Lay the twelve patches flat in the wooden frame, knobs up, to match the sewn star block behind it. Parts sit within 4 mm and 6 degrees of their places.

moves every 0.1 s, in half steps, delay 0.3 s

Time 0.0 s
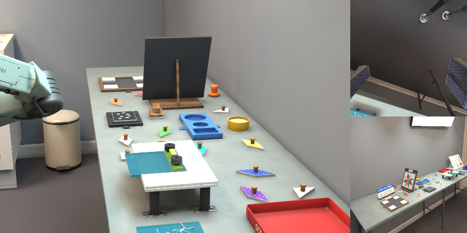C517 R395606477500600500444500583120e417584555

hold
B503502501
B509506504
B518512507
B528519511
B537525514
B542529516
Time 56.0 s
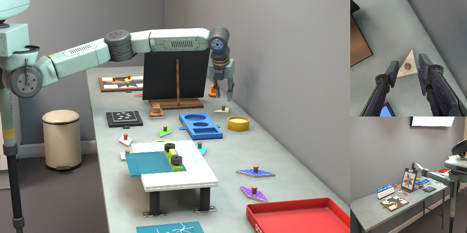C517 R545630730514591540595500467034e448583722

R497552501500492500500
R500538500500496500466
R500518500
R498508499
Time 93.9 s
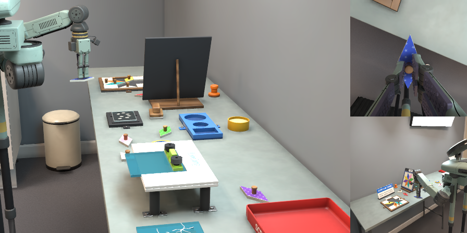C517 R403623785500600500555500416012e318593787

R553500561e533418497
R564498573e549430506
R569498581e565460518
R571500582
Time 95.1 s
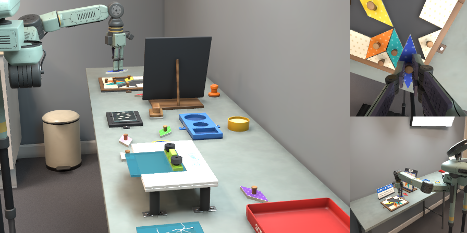C517 R437623825500600499556499417012e350578795

R554538559
R539546542
R521544526
R510534511
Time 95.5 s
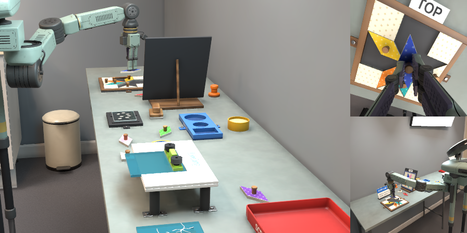C517 R451627841500600498556499417012e371582797

R502520504
hold
hold
R501500498
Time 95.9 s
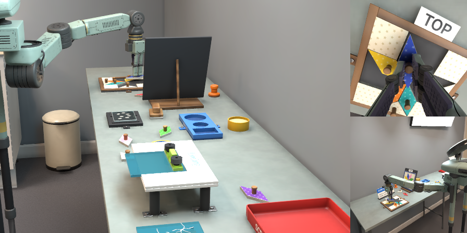C517 R455635845500600499556499417012e379586798

hold
hold
R501500498
hold
R503500499
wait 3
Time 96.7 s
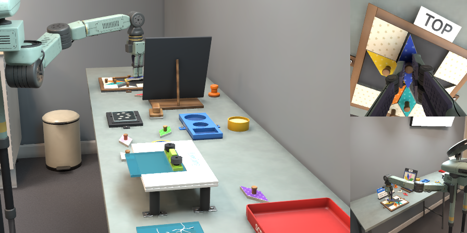C517 R455636845500600499556499417012e379587798

R497504501500498500500
R496508502500496500500
R499514502
R500516500
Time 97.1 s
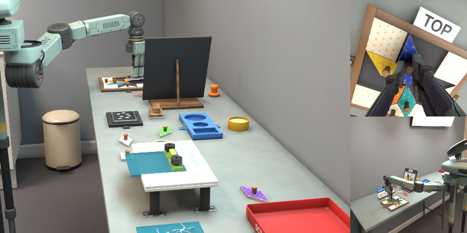C517 R455636845500600499556499417012e379587798

R500514500
R499508502
R501504503
hold
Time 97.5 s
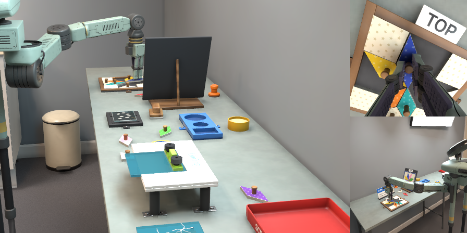C517 R455639845500600499558499418012e378588798

hold
hold
R500500500500500500510
hold
hold
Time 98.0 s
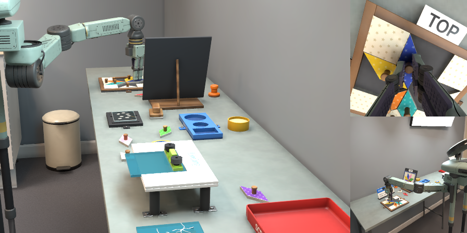C517 R455640846500600499558499418012e378589798

hold
hold
hold
R501488498
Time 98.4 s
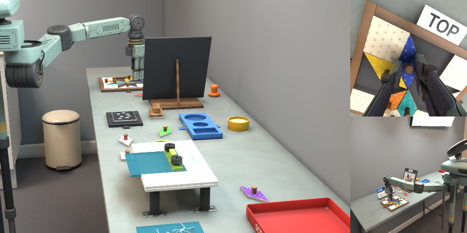C517 R455640846500600499558499418022e378589798

R502464497
R512442486501504498500
R525428469500510500500
R539438451500514500512
R553460437500516500500
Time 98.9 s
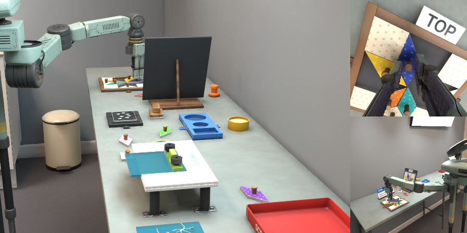C517 R455637846500600499558499418022e379587798

R561480428500518500500
R561494425500518500500
R562500423500518500500
R562500423500518500500
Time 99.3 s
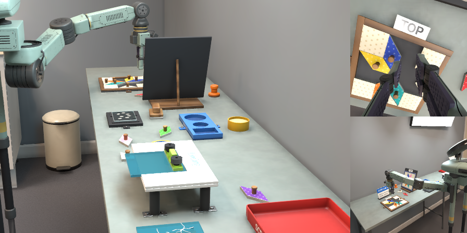C517 R463624836501600500550499413028e384581795

R566500421500518500500
R565500423500518500500
R564504425500518500500
R561508425500518500500
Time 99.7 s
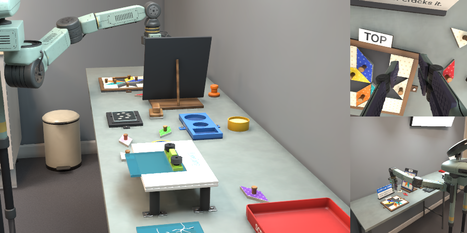C517 R476623820501600500538500407034e392580793

R555516433498516499500
R546526444498514499500
R532532461500510500500
R518530480500506500500
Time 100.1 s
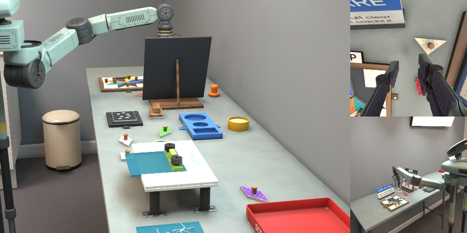C517 R490624803500600500525500403034e403580788

R507522493500504500500
hold
hold
hold
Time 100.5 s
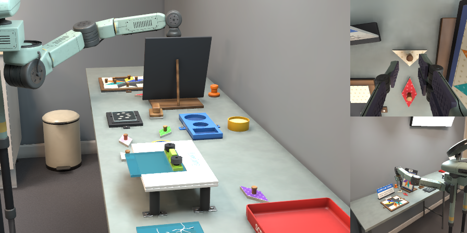C517 R498630795500600500517500401034e409583786

hold
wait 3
R497524501500498500500
R498546499500496500500
R498550499
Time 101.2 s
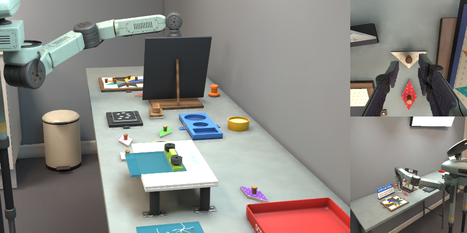C517 R498631794500600500516500401034e409584786

R500536500498498499466
R500520500
hold
R500502500
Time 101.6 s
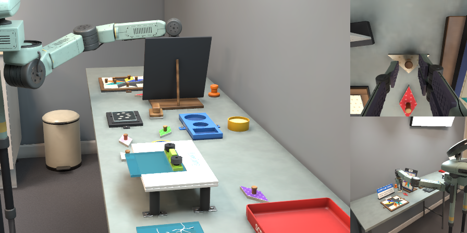C517 R498639794500600500518500402034e408587788

hold
hold
hold
R500476500
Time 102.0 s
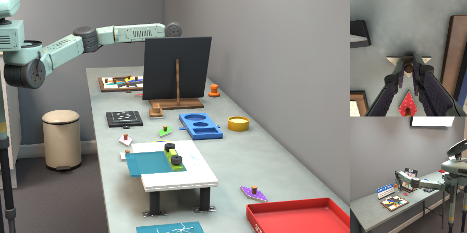C517 R498641794500600499518499402013e408588788

R497448501
R491422503
R477416509
R454440527
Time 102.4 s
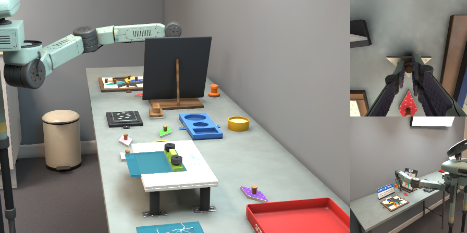C517 R498640794500600499519499402012e408588788

R434468546
R432492563
R438498577
R450502584
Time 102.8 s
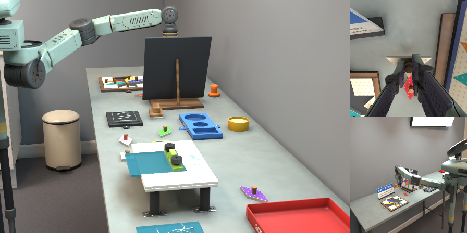C517 R492624797501600500518499402012e404580788

R458502587502500501500
R461504589
R461508592
R461518589
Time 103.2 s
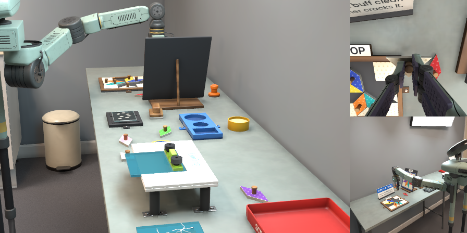C517 R479623812501600499518499402012e392580793

R461528582
R465540565
R474546543
R486544525
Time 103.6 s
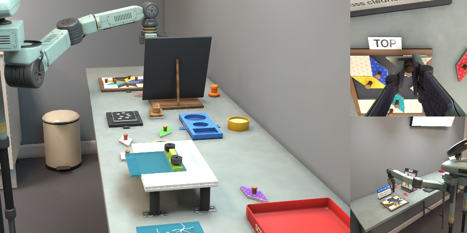C517 R471625831500600499518499402012e390582794

R495530508
R498518503
hold
hold
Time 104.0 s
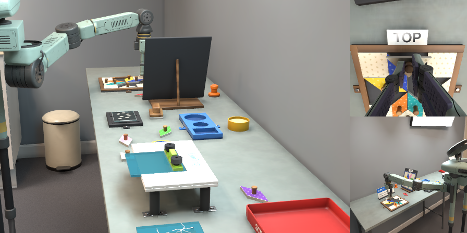C517 R465634842500600499518499402012e388586796

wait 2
R501504498
R501508498
R500514500
R500514500
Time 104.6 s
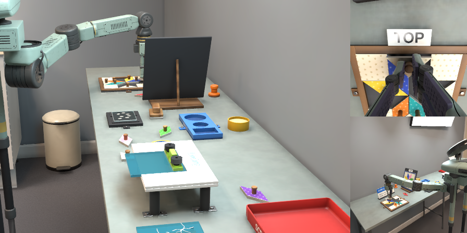C517 R464636842500600500518500402012e388588796

R500514500
R500510500
hold
R502502501
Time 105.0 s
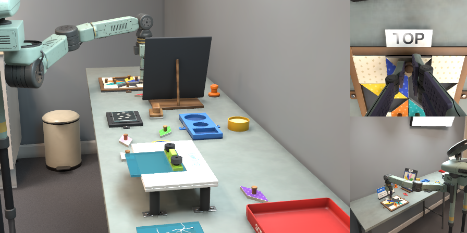C517 R464638842500600500518500402012e387589796

hold
hold
R500500500500498500510
hold
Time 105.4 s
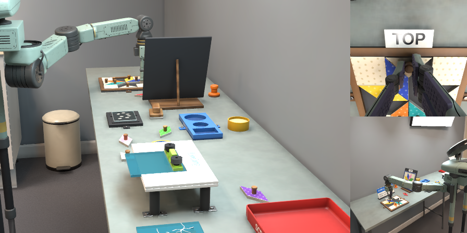C517 R464640842500600500518500402012e387589797

R500500500500500500500
hold
R500496500
R497474498
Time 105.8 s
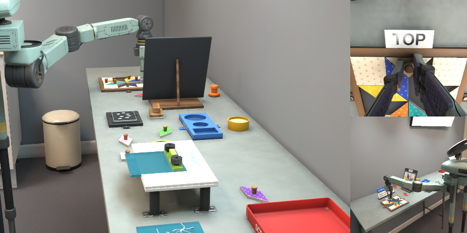C517 R465640842500600500519499402019e387589797

R491448492
R476432475500502500500
R462430456500504500512
R444450440500506500500
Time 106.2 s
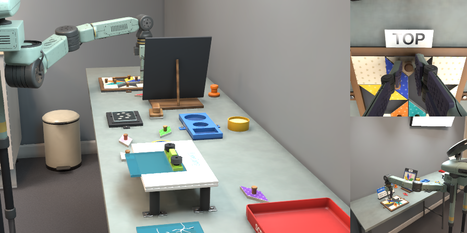C517 R464638842500600500519499402022e387588796

R434474429500506500500e404488509
R430492424497506501500
R428498420497506501500
R428500420497506501500
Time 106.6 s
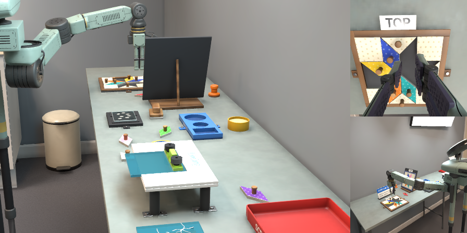C517 R457624833501600500516500401026e375581797

R428500420497506501500
R429502422497506501500
R429502422496506502500
R428502420498508503500
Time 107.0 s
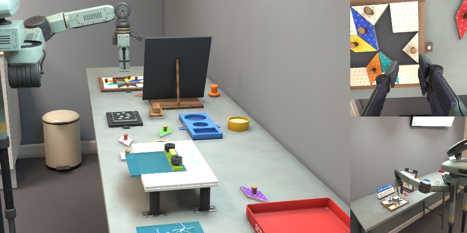C517 R442623816501600501512501401034e354580797

R428500417499508502500
R427500419497506501500
R429500422497506501500
R438502431497506501500
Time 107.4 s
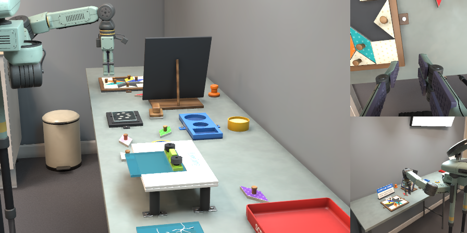C517 R427623799501600501507501400034e338579793

R449502443
R461500458496502502500
R474500471
R487502484499502502500
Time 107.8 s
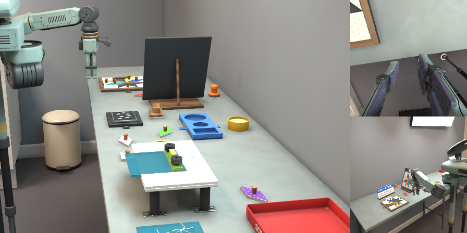C517 R412623783501600501502501400034e323580787

hold
hold
hold
B501498498
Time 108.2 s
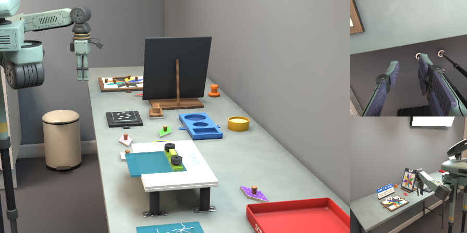C517 R406623776500600500501500400034e318581784

B505495491
B510489482
R503500499 B515483472
B519477463
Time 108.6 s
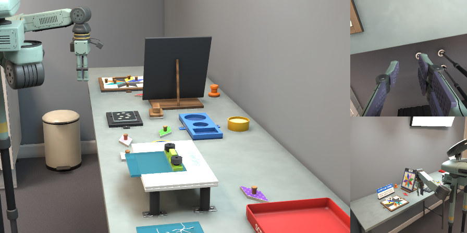C517 R406623776500600500500500400034e318581784

B523472454
R501500498 B527468448
B531463440
B532460436
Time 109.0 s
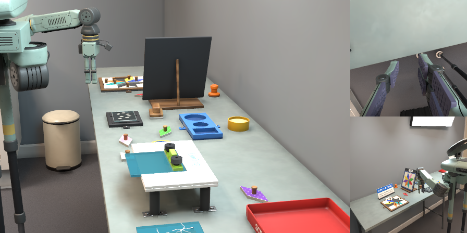C517 R419623762500600499492499400034e332581777

B533457432
B535455429
B536455427
B536456429
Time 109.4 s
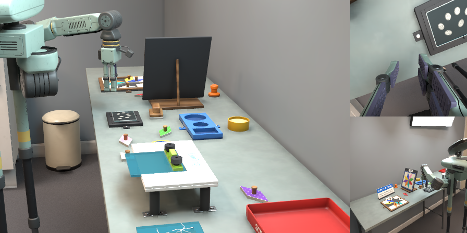C517 R443623730500600500476500403034e359581759

B535456430
B533458434
B531461437
B529464442
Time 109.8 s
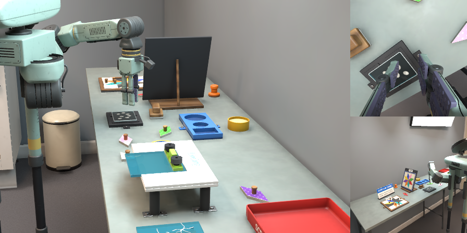C517 R464623683500600500455500411034e389581730

B526468448
B523473455
B519478463
B514484474
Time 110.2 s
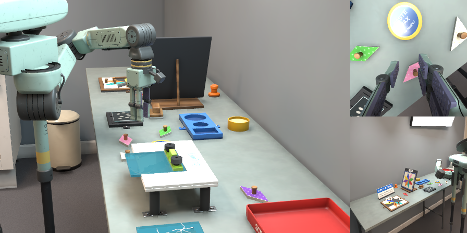C517 R473623640500600500439500420034e408581700

B509490483
hold
hold
hold
